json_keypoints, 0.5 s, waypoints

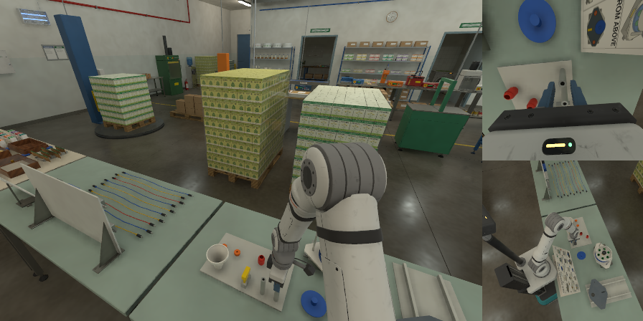R 454 100 115, 0 0 -100, -95 30 0, 30. Base. Camera 13 164 838, 87 14 -48, 15 -99 0
{"arm": {"points": [454.2, 99.3, 234.8, 478.3, 92.1, 114.8, 430.4, 107.1, 114.8]}, "base": [0.0, 0.0, 0.000]}

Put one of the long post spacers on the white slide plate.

{"arm": {"points": [454.5, 99.3, 191.6, 478.6, 92.1, 71.6, 430.6, 107.1, 71.6]}, "base": [-0.1, 0.0, -0.001]}
